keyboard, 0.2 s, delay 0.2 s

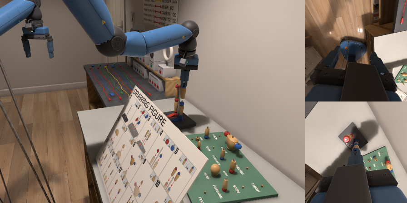R 145 338 958, 2 99 17, 100 -1 -9, 4. L -505 264 1070, 0 100 0, 100 0 -1, 94. Base. Camera 1325, 1 41 91, 100 -3 0

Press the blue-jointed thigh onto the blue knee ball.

R> f4 w1 x4
